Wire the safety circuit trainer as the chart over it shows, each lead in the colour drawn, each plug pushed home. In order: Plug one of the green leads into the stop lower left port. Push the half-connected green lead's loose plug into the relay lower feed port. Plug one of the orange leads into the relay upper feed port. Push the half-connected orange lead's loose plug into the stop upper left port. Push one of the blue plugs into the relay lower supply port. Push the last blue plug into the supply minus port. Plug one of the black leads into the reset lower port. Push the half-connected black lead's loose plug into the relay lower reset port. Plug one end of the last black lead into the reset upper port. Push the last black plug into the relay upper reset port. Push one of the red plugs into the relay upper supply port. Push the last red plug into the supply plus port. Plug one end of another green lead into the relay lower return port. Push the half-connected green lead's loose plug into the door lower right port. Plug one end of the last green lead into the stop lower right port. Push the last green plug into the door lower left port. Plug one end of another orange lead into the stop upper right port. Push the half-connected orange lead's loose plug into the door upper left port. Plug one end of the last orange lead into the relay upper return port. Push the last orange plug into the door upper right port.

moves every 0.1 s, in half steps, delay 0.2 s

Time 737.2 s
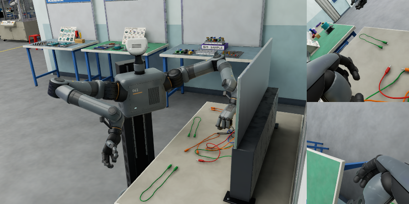C523 R440678513531524408442582502036t517520623i526573624m506573624r487541566e369612584 L582680578500600500572500569014t517475608i526432609m506457575r487460567e593618679

R526500507500496500500 L493502501500516500500
R554500513500492500500 L482506499500532500500
R585500520500488500500 L471512495500550500500
R606502523500484500500 L463516496500564500500
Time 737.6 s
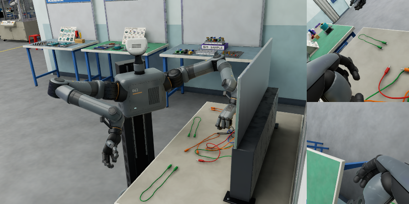C523 R440678513531524408442582502036t517520623i526573624m506573624r487541566e370612583 L581680578500600500573500569014t517475608i526432609m506457575r487460567e594618678

R597502522502486499500e567484446 L460520498501572502500
R571500518502488499500e554488465 L460522498501572502500
R537498511 L458524498500572500500
L455528498500572500500e492520429
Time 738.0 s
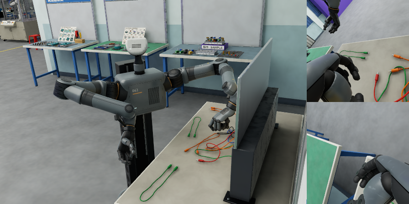C523 R461678518541524412443582496036t517520623i526573624m506573624r487541566e383609571 L574683577500600500596500528014t517475608i526432609m506457575r487460567e595622668

L456532499502572499500e488516430
L458534498502572499500
L459538497500570500500
L460542498500570500500
